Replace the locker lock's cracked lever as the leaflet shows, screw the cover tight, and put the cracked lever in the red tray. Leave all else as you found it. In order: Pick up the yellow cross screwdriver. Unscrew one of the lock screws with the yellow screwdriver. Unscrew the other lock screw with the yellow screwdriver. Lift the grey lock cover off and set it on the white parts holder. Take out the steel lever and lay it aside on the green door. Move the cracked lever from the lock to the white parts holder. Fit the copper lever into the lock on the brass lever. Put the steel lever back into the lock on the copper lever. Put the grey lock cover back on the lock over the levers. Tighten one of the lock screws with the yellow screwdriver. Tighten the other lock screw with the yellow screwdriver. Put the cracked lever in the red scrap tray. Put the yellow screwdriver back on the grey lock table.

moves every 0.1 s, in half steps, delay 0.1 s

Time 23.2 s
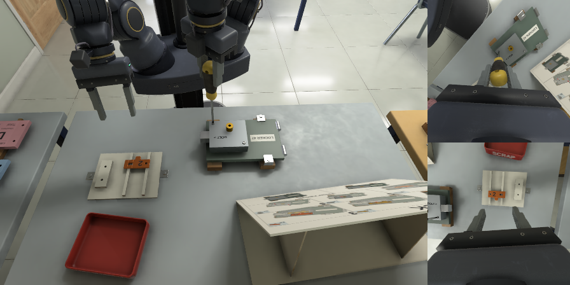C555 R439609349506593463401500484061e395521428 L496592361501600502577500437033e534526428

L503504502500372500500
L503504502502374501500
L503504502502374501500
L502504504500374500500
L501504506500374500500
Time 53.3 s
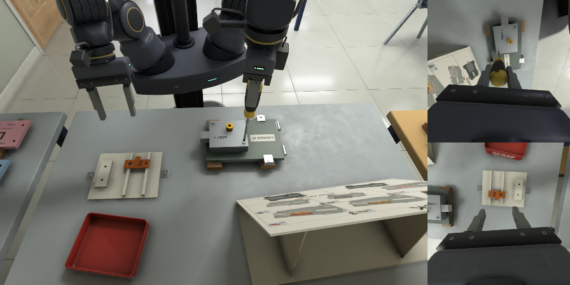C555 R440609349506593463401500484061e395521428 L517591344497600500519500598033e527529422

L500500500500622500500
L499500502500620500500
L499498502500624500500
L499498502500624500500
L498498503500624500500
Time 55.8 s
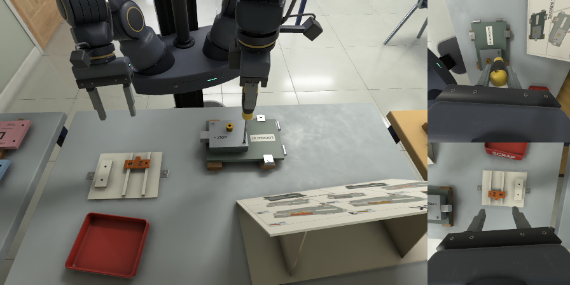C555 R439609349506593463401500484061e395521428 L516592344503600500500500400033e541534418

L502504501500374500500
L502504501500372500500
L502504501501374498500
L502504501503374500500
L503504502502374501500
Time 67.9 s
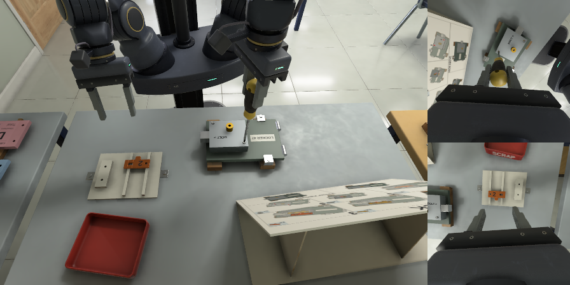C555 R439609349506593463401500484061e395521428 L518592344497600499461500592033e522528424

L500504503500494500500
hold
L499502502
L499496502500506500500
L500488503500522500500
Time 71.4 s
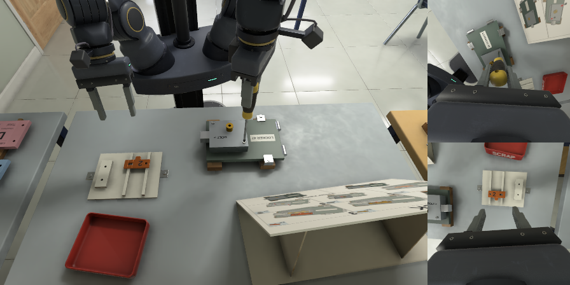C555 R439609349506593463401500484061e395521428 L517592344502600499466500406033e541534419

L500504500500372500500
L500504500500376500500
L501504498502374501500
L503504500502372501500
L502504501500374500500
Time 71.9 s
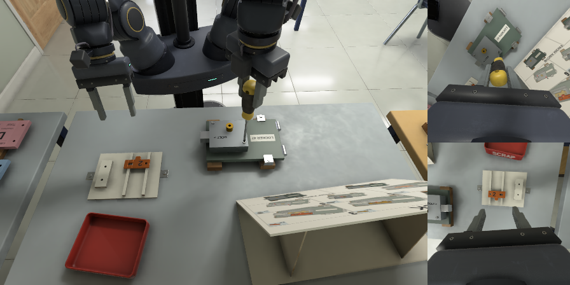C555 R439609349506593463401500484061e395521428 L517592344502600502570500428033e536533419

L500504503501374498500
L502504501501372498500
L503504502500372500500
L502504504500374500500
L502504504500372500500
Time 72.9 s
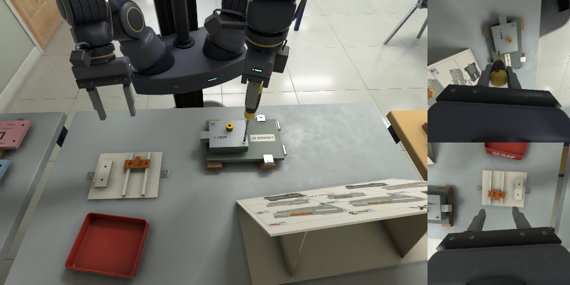C555 R439609349506593463401500484061e395521428 L518592344497600500515501599033e526529422

L499504504500380500500
L499504504500424500500
L500504503500468500500
hold
hold
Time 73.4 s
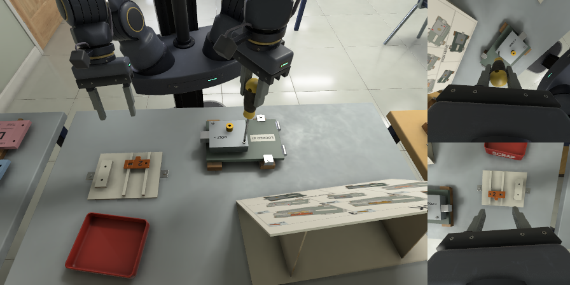C555 R439609349506593463401500484061e395521428 L517592344498600498441501581033e521528424

L500496503500506500500
L500488503500520500500
L502486501500560500500
L502492501499598502500
L502496501500618503500
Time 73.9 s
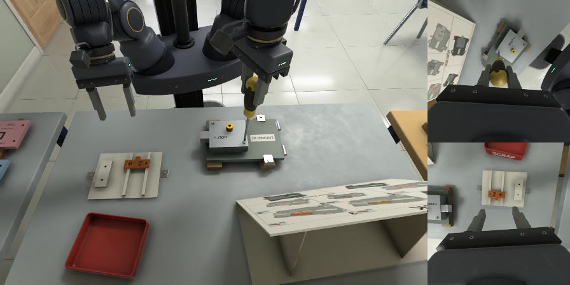C555 R439609349506593463401500484061e395521428 L517590344498600499457500590033e522528424

L500498500500620500500
L500498497500624500500
L500498500500622500500
L500498500500622500500
L499498502500620500500
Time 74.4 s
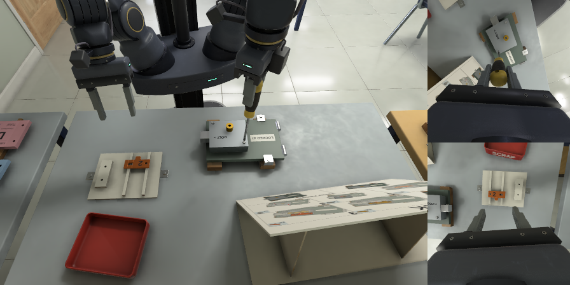C555 R439609349506593463401500484061e395521428 L517590344498600502560500580033e528530421

L499500502500622500500
L499498502500624500500
L498498503500622500500
L498498503500622500500
L499498504500620500500
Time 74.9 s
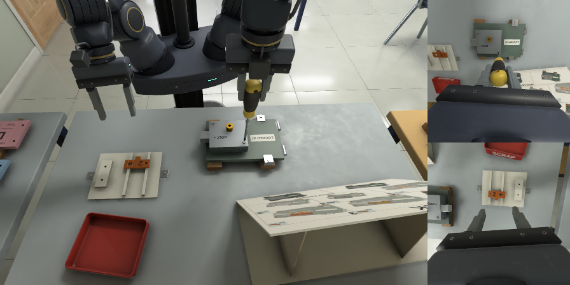C555 R440609349506593463401500484061e395521428 L517590344501600503599500483033e532532419

L499498504499620502500
L499498504499624502500
L499498504500622500500
L499498504500622500500
L499498504500622500500
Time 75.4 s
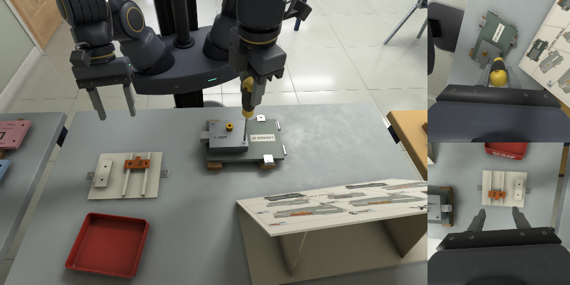C555 R440609349506593463401500484061e395521428 L517590344503600501531500405033e537533419

L502500504500624500500
L502500504500622500500
L502498504500624500500
L502498504500614500500
L502498504499574502500
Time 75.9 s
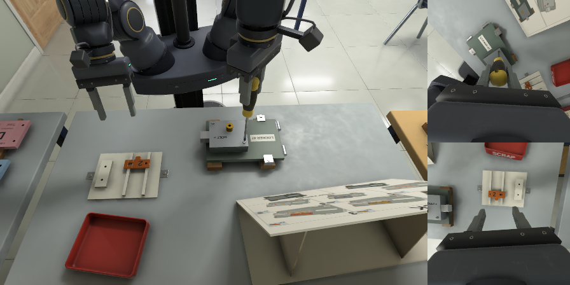C555 R440609349506593463401500484061e395521428 L517590344503600499439500421033e543534419

L500498503499530502500
hold
hold
L500506503
L500514503500492500500
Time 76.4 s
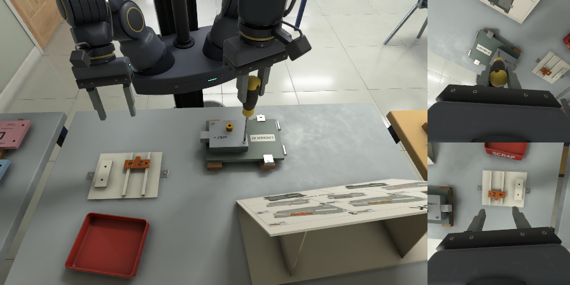C555 R440609349506593463401500484061e395521428 L517590345501600497410500455033e545535419

L499512502500452500500
L499504502500410500500
L498504499501386498500
L500504500500382500500
L500504500500380500500
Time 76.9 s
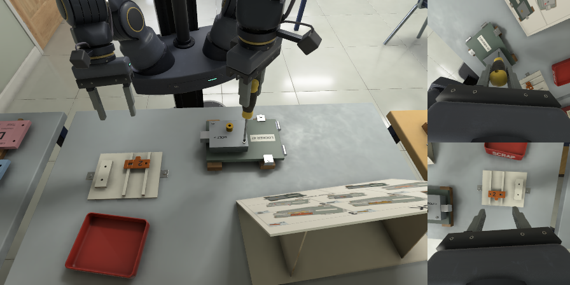C555 R439609349506593463401500484061e395521428 L517592344503600498446500416033e542534419

L500504500500378500500
L500504500500376500500
L500504500500376500500
L502504501500378500500
L503504500500378500500
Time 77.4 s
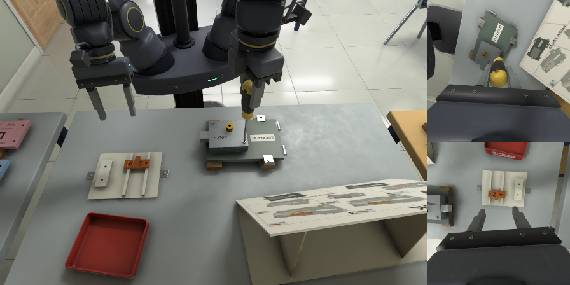C555 R439609349506593463401500484061e395521428 L517592344502600501547500412033e536533419

L502504501500378500500
L502504501502378501500
L502504501500380500500e491498499
L502504501500380500500
L503504502500380500500
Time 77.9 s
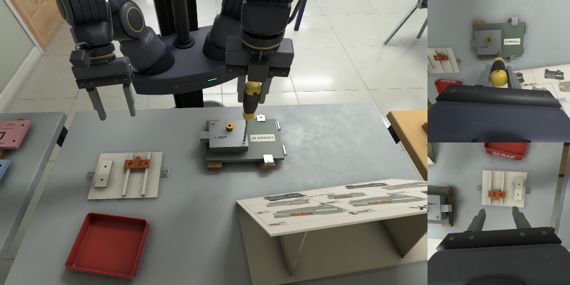C555 R439609349506593463401500484061e395521428 L517592344500600503600500500033e532532419

L503504502500378500500
L502504504500380500500
L502504504500380500500
L501504506500378500500
L501504506500380500500
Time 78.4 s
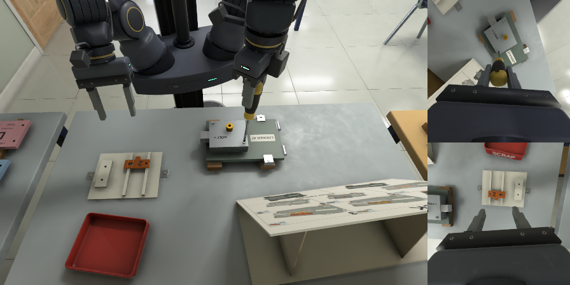C555 R439609349506593463401500484061e395521428 L518592344497600501548501588033e528530421

L499504504500378500500
L499504504502378501500
L499504504502380501500
L499504504500388500500
L498504503501428498500
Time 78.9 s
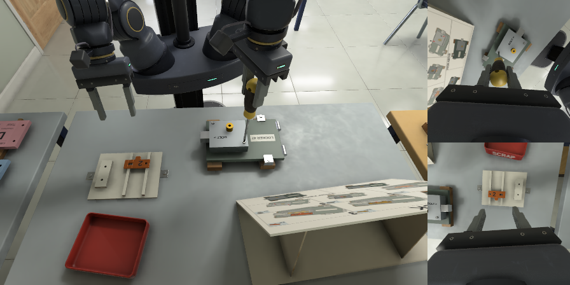C555 R439609349506593463401500484061e395521428 L518592344497600498455500589033e522528424

L500504503500472500500
L500504503
hold
hold
L500496503
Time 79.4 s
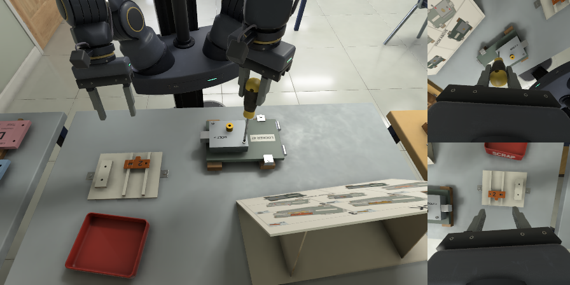C555 R439609349506593463401500484061e395521428 L517592345498600497422501562033e520527425

L503486502
L519472508498500499500
L537466514495500496500
L561468522491500496500
R505500504500500500476 L578474524487500493500
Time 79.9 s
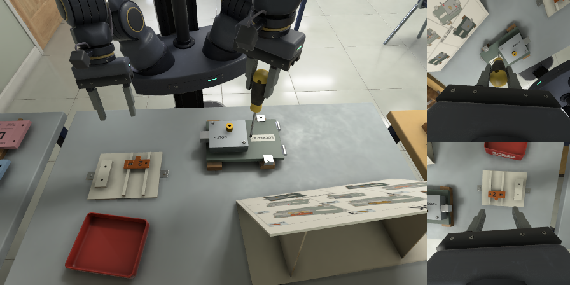C555 R439609349506593463401500484061e395521428 L522587346500600495422503562033e521526427

R525502506498504499500 L590484525487500493500
R552506510497510500500 L592494527487500493500
R582512512497518500500 L593502528486500492500
R602516516497524500500 L592502529486500492500
R613518517497526500500 L592502529487500491500
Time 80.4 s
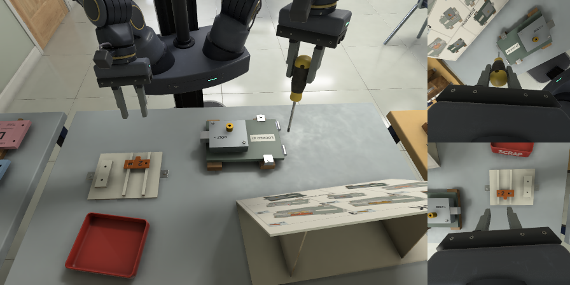C555 R452611351503592461400500493037e394523420 L545585352506598483423515561033e530521439

R615518519497526500500 L592502529487500491500
R615518519498526499500 L591504528486500492500
R615518519498526499500 L593504528486500492500
R615520519497526500500 L586506525487500493500
R614520520496526499500 L577508523487498493500
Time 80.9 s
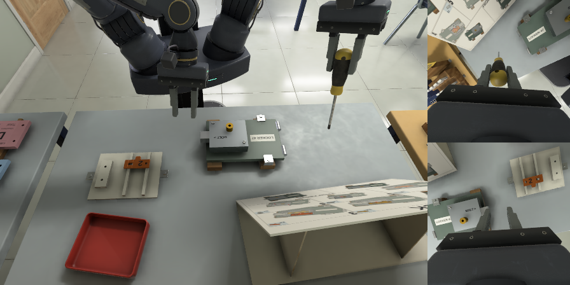C555 R481616355493591460401499516037e412531393 L569586359512595471424528559033e539518450

R609518519496524499500 L555514520489498495500
R600516518498524499500e610540471 L534516517492500494500
R581512514498518499500e588536480 L517512510
R555508510498512499500
R525502506498506499500
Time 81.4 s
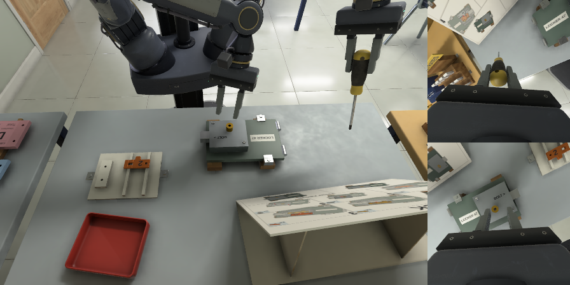C555 R507621359485591460406500535037e441540383 L581590363516592465425534557033e543518455

hold
hold
hold
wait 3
L496498502
hold
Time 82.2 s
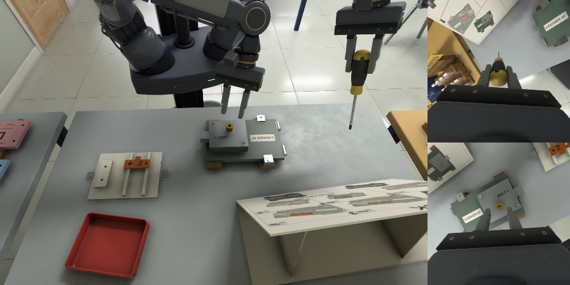C555 R509621359484590460407500537037e445541383 L580590363516592465425534557033e543518455

hold
L497496500
hold
R498502499
R496520492
R491538486
R488546482
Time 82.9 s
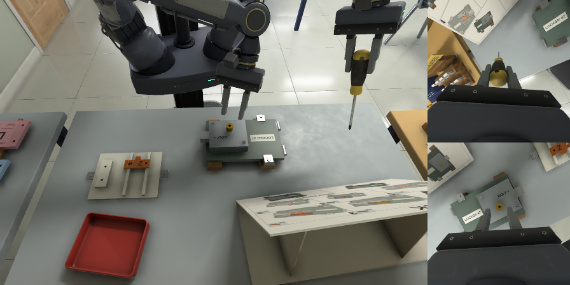C555 R509622358484590460407500537037e445542383 L580589363516592465425534557033e543518455

R490540483
R494526491
hold
hold
R497498500500500500464
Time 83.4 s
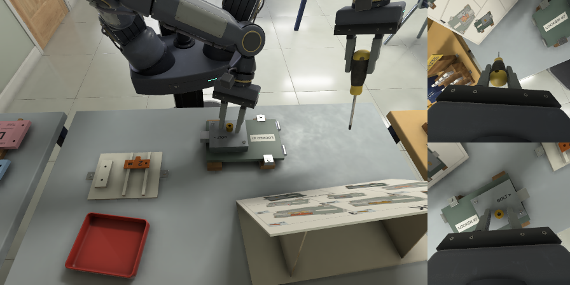C555 R507631355484590460407500537037e445545380 L580589363516592465425534557033e543518455

R497498500
hold
hold
hold
hold
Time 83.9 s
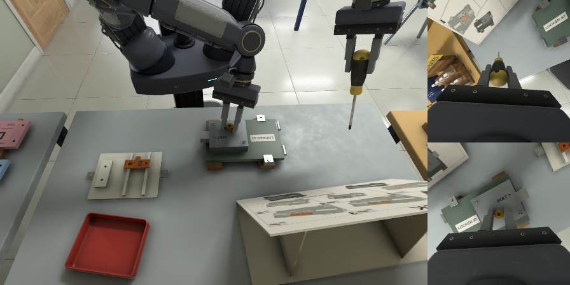C555 R507631355484591461407500537018e445545380 L580589363516592465425534557033e543518455

R499498502
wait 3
R499496502
R499490502
R499486502
R499484502
R499488502
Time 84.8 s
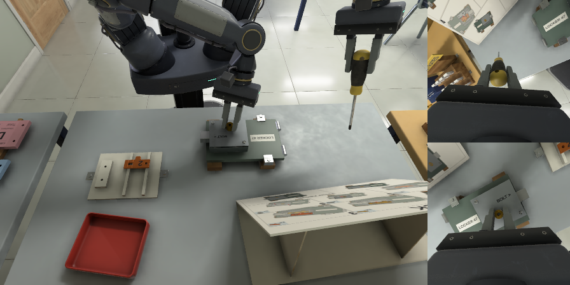C555 R507630355484591461407500537018e445544380 L580589363516592465425534557033e543518455

R499492502
hold
hold
R493478500
R483462493
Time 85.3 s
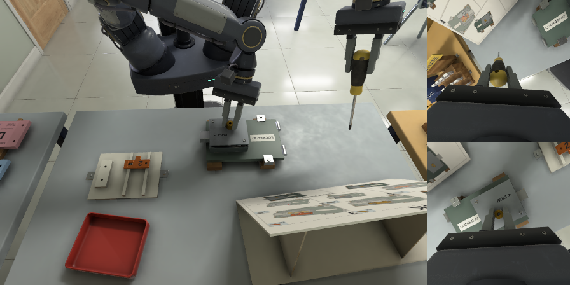C555 R507628355484591461407500537018e445544381 L580589363516592465425534557033e543518455

R454466474
R424486455
R402496444
R400498443
R400498443e420492504
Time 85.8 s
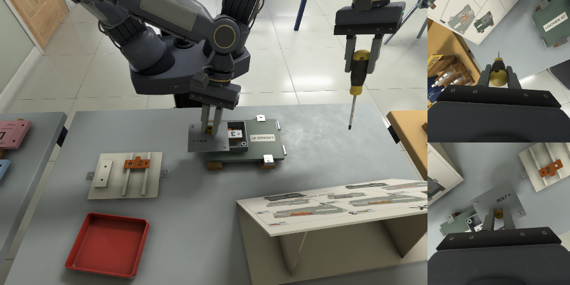C555 R491623345484591461407500537018e432540382 L580589362516592465425534557033e543518455

R400498443e424496507
R402498444
R399500442
R404512445
R407528448
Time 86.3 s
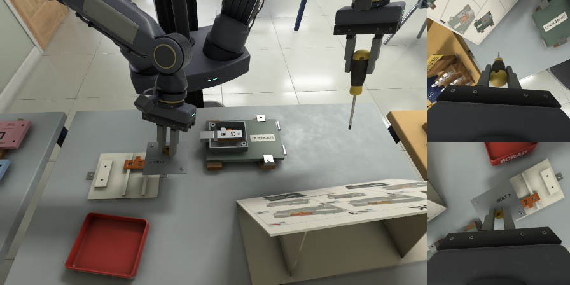C555 R466624330485591461407500537018e413538385 L580589363516592465425534557033e543518455

R411544449
R420554454
R443554469
R467548484
R487534493
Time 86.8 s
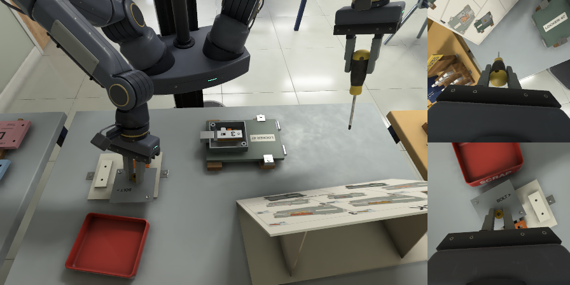C555 R447637319484591461407500537018e403542383 L580589362516592465425535557033e543518455

R497522500
hold
R500502503500498500522
hold
hold
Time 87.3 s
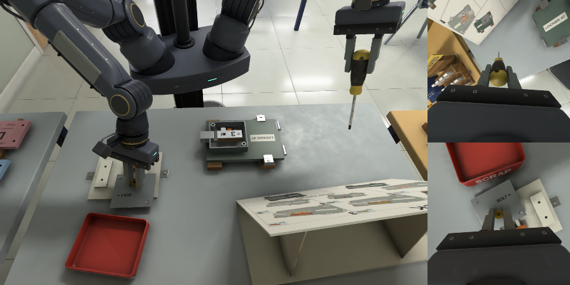C555 R446641318485591461407500536018e403544381 L580589363516592465425535557033e543518455

hold
hold
hold
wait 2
R499476502
R499450502
